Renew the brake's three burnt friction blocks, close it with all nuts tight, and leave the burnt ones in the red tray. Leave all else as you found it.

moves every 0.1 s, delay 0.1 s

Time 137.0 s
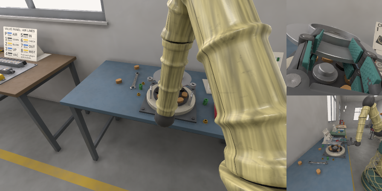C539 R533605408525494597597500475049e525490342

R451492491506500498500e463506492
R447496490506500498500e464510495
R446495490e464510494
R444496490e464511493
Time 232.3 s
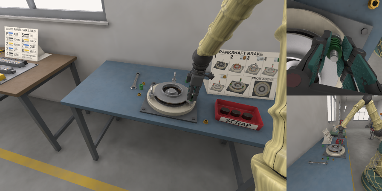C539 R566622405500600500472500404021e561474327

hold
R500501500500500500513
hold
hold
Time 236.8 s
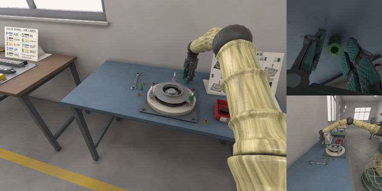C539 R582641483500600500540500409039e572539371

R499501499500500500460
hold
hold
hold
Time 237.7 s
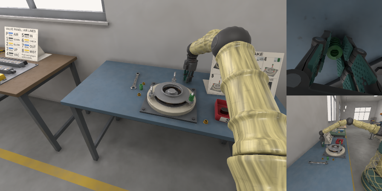C539 R582642483500600500541500409022e572540371

R496451497
R491445494
R486446490
R477452485
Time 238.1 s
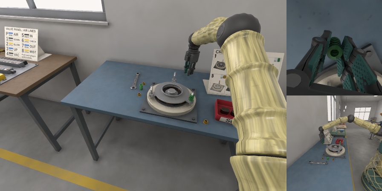C539 R581623482500600500541500409022e572528367

R469459480
R462469474
R457478471e479461479
R455487470
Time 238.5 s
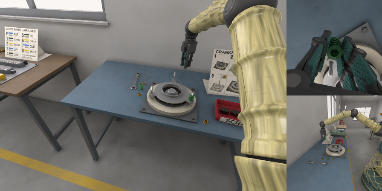C539 R568606473500600500541500409022e568510359

R457494471
R467498478
R478499486
R489500493
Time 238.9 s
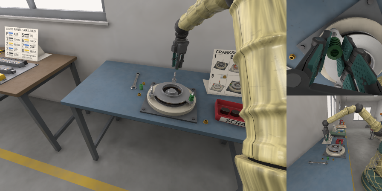C539 R551602462501600500541500409022e559498352

hold
hold
hold
R504503502
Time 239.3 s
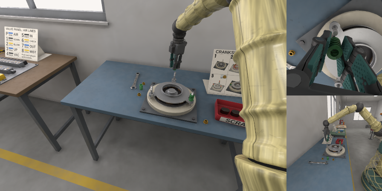C539 R549602460500600500541500409022e558497351

R507508504
R507511504
R504511503
R501510501
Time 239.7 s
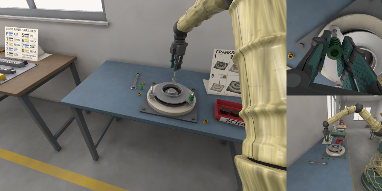C539 R551605461500600500541500409022e559499352

R500510499
R500514499
R500519500
R500523500
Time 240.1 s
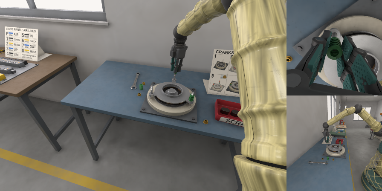C539 R551611462500600500541500409022e560501354

R500524499
R500518499
R500512500
R499505500
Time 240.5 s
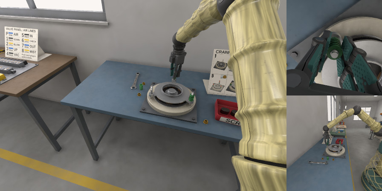C539 R551620462500600500541500409022e560505357

hold
hold
hold
R500499499500500500512
hold
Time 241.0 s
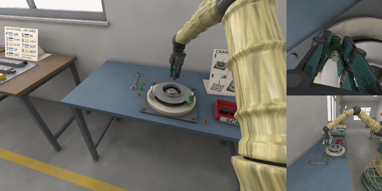C539 R551622462500600500541500409022e560506357

hold
hold
R499495500
R499488500
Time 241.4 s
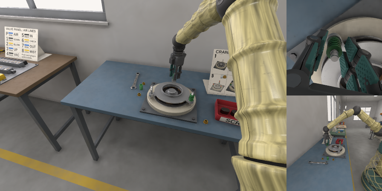C539 R551622462500600500541500409034e560506357

R499477500e497490493
R500467500e497486490
R494469499500500500506
R484481499
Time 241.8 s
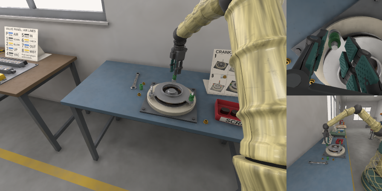C539 R551611462500600500541500409034e559502355

R470494499
R455499499
R447500497
R444499497
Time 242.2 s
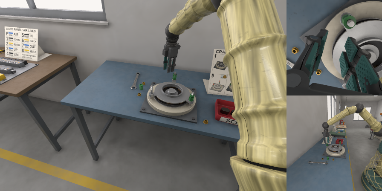C539 R536608461500600500541500409036e553500353

R445499497
R445500498
R445500498e466504499
R445501497
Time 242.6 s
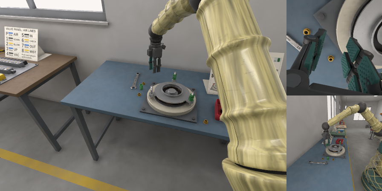C539 R513608460500600499541499409040e539501354

R452509497
R465522499
R481535500
R492546500
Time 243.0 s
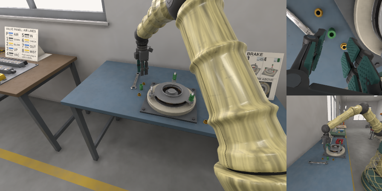C539 R495615460501600499541499409040e527505355

R499543499
R501531499
R500516499
R500506499
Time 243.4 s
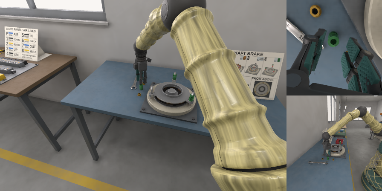C539 R494631459500600499541499409040e525514360

R500501500501500500500
hold
hold
hold
R499500499500508500500
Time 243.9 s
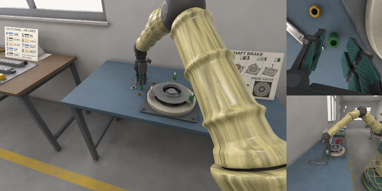C539 R494631460500600500541500409040e525514360

R499501499500517500500
R499503500500528500500e483502496
R499504500500537500500
R498505500500541500500
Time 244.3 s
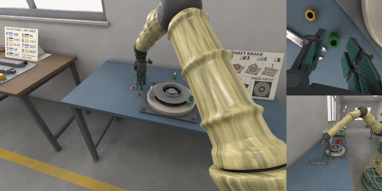C539 R494632459500600500517500402040e521514359

R499505500501542500500
R500505500501539499500
R499506499500533499500
R499511499500521500500
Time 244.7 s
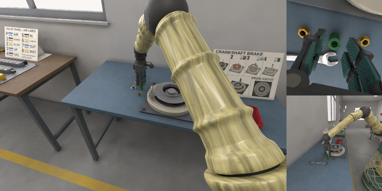C539 R494634460500600500458500409040e512516358

R499517500500509500500
R501518500
R500515500500500500500
R500507499
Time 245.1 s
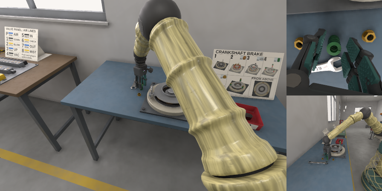C539 R493641459500600500441500419040e509520359

R500501499500500500460
hold
R500500500
hold
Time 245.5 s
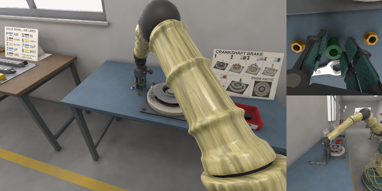C539 R493642459500600500441500419024e509521359

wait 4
R500501500
hold
hold
R501493500e497496497
R501482500
R500465499
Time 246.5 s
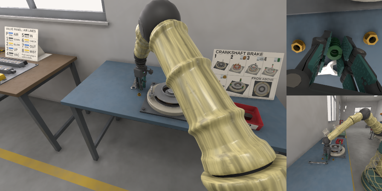C539 R494642459500600499441500419021e509521359

R500452497
R502446492
R504447486
R508452476e503460472
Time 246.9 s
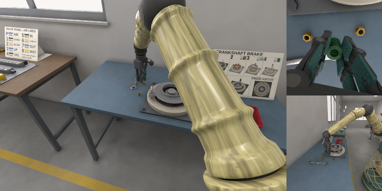C539 R494624458500600500441500419021e510510353

R512458467e503458467
R514468458e505457465
R516477453e506459464
R517488450e506464465
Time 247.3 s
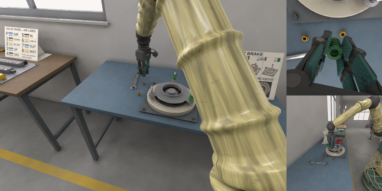C539 R499606445500600501441500419021e512492340

R516495452e506470468
R513498463e505479476
R509499476e503487485
R504501488
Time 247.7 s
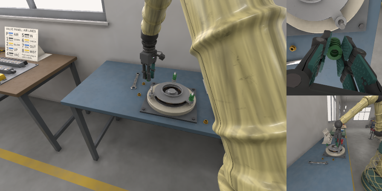C539 R505603426500600501441501419021e515478326

hold
R500500500500500500500
hold
R501500499
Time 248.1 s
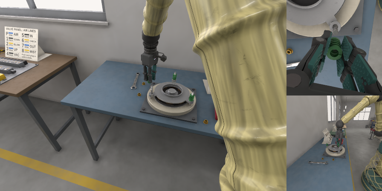C539 R507603423500600500441500419021e515477324

R504504497
R507507496
R508510496
R506511497
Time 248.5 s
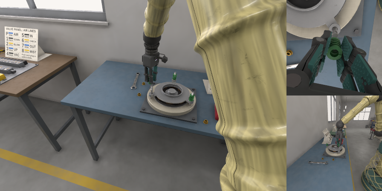C539 R508605422500600500441500419021e516477325

R502511498
R500511499
R500515499
R500519500
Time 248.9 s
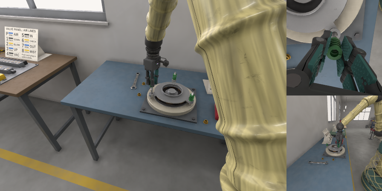C539 R510609421500600500441500419021e517478327

R500522500
R500523500
R500520500
R499513500
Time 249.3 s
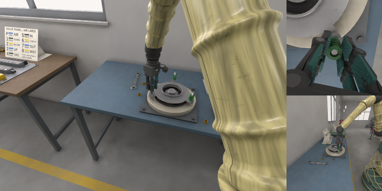C539 R510620421500600500441500419021e516483332

R499506500e497503502
Re497501500
hold
hold
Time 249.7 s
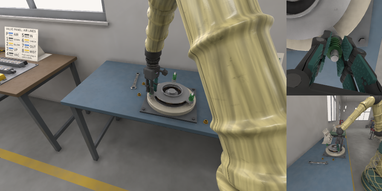C539 R510622421500600500441500419021e516484333

R500501500500500500513
hold
hold
hold
